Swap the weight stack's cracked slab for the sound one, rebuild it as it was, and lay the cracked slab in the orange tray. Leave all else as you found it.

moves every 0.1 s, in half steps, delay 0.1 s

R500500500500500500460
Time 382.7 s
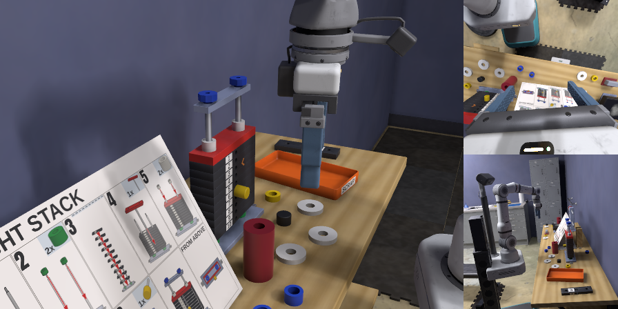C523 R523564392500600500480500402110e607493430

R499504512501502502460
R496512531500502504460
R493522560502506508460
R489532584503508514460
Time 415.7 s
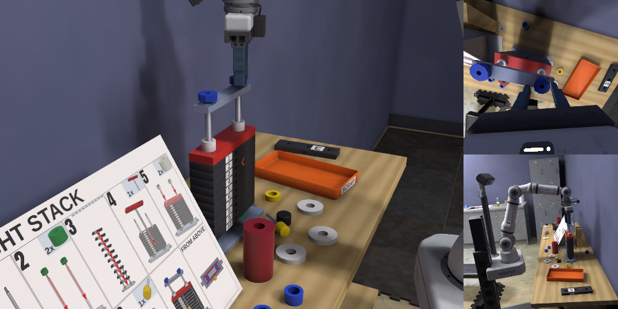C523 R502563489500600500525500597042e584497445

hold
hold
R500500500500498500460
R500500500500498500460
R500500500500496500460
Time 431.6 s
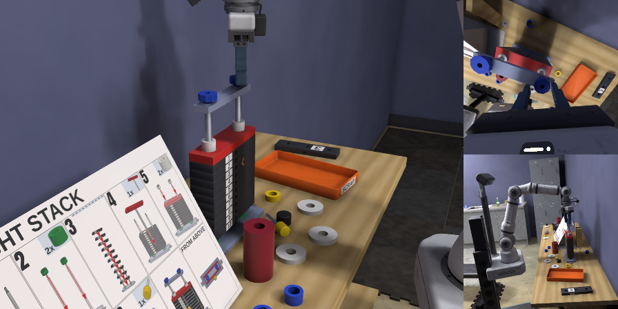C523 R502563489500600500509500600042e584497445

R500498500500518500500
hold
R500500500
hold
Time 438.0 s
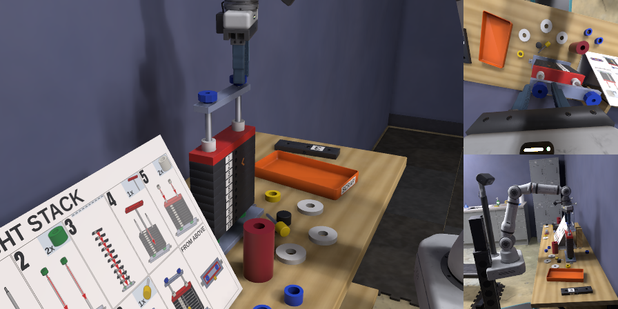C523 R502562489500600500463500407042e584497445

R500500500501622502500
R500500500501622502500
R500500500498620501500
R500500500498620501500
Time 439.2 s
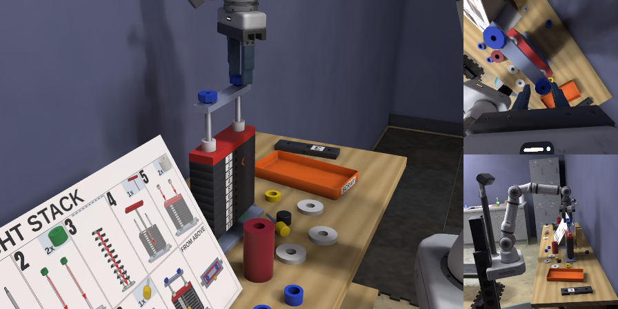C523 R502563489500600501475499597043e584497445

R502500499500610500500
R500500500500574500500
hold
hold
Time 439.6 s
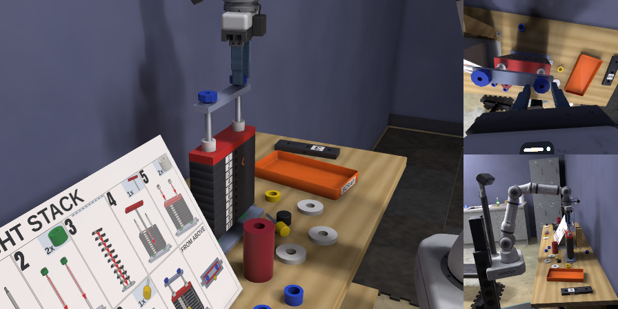C523 R502563489500600500527500596042e584497445

R500500500500500500500
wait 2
R500498500500498500460
R500498500500496500460
R500500500500494500460
R499500498500486500465
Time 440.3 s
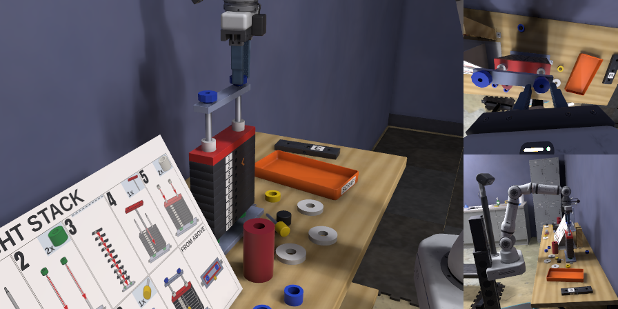C523 R502563490500600500526500597033e584497445

R500500496500450500500
R498500496498412501500
R499500494498386501500
R498500492499380498500
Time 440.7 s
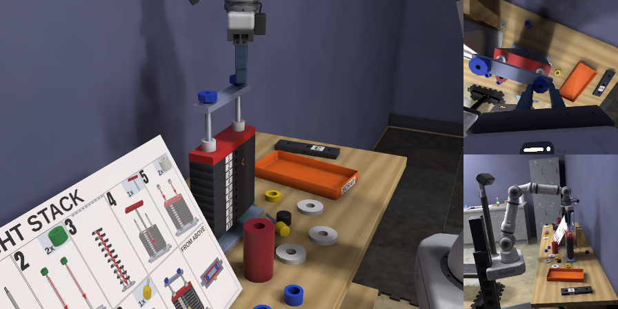C523 R502562490500600501486499599032e584497445

R499498489499376498500
R500498487499376498500
R502496486496376497500
R503496485496376497500
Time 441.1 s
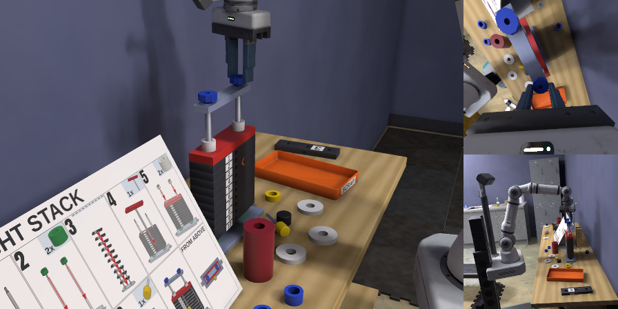C523 R501562491499600502424498565032e584497445

R505496484496376497500
R507496483496378497500
R510496484497378495500
R511496483497376495500
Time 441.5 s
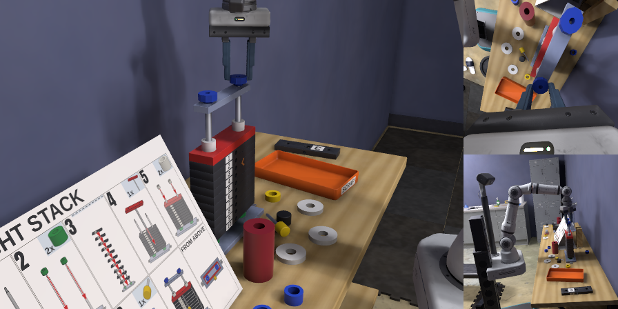C523 R500562491498600502403498477031e584497445

R514496484497376495500
R517496485499376494500
R518496486499378494500
R519496488500378491500
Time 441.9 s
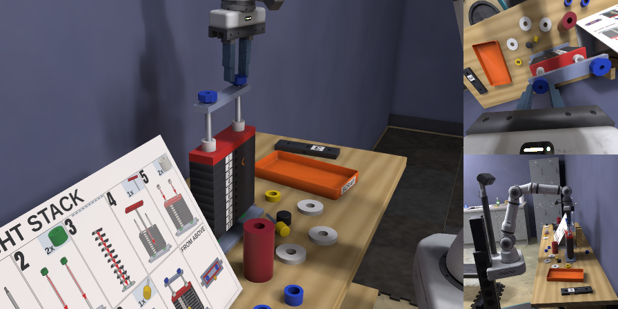C523 R499562491497600501452500412031e584497445

R520496490500378491500
R520496492501378493500
R521496494502378495500
R520496494502378495500
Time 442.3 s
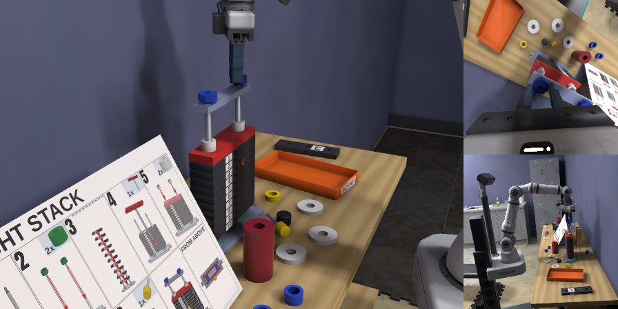C523 R499562490497600500533501405031e584497445

R519496497504378494500
R520496499502378495500
R518496500503378496500
R516496501503378496500
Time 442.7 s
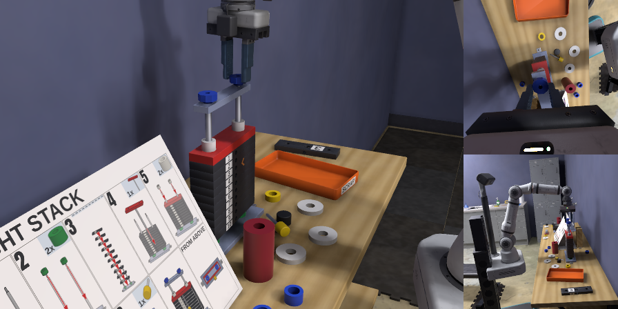C523 R500562489498600499592501461031e584497445

R514496502503378496500
R513496503503378496500
R510496502503380496500
R508496503503388496500
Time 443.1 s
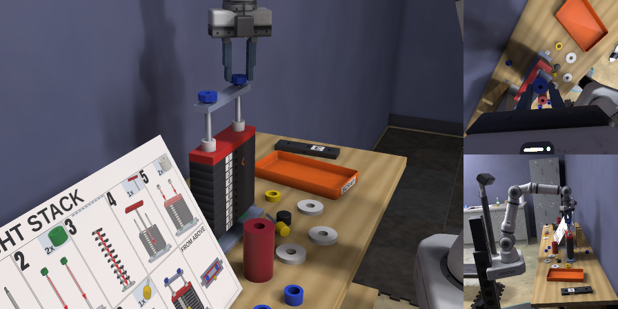C523 R501562489499600500591501542031e584497445

R507496501501426497500
R504496500501468497500
hold
hold
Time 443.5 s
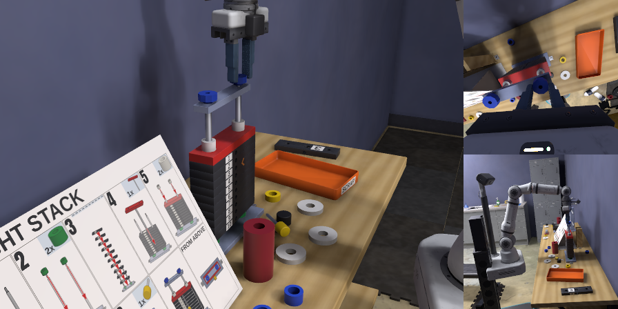C523 R501562489499600500566501575031e584497445

R502498499500500500500
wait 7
R502498499500500500511
R502498499502500499500
R504496500501502497500
R504496500501504497500
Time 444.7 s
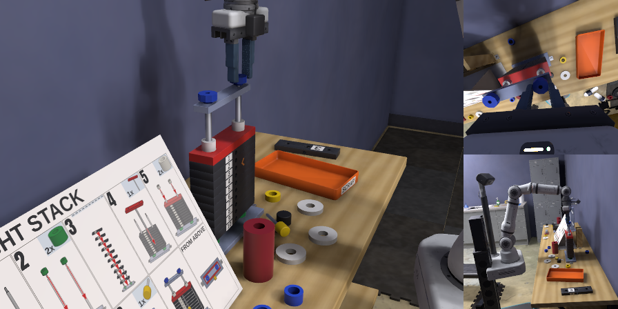C523 R501562489499600500566501575031e584497445

R504496498502514499500
R500500500502550499500
R500500500500588500500
R500500500500612500500
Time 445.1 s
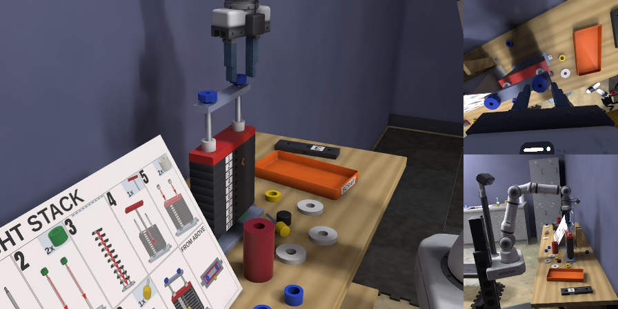C523 R502562489500600500581500559042e584497445

R500500500501620502500
R500500500500622500500
R500500500500622500500
R503500501500620500500
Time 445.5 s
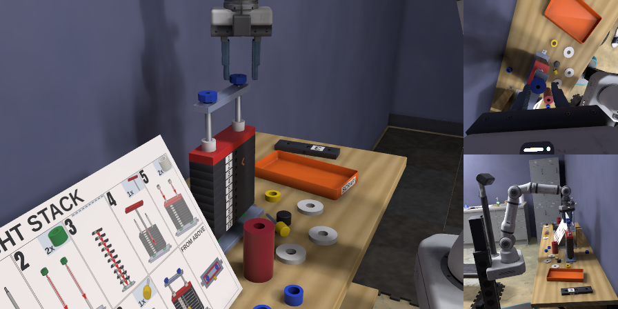C523 R502562489500600500598500481043e584497445

R503500501501620502500
R503500501500622500500
R504500500500622500500
R502500499500622500500
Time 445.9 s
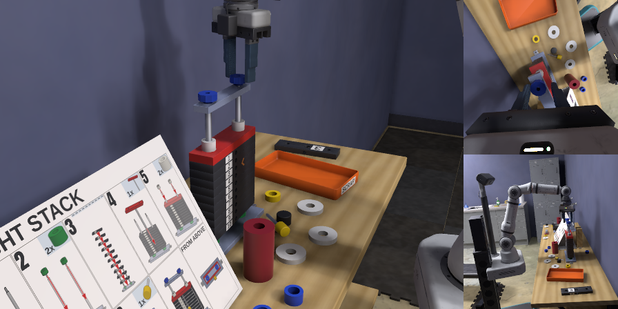C523 R502562489500600500552500415042e584497445

R502500499500620500500
R502500499500620500500
R500500500500622500500
R500500500501622502500
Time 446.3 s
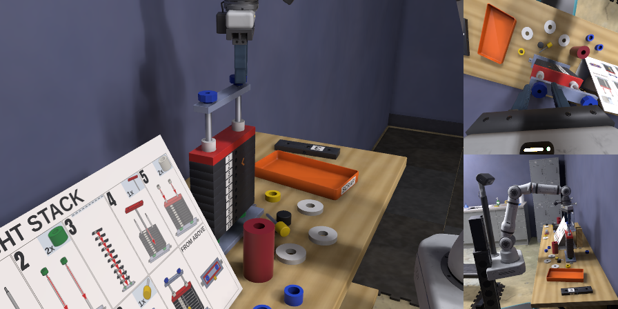C523 R502562489500600500483500402042e584497445

R500500500499622503500
R500500500499620503500
R500500500500620500500
R500500500500620500500
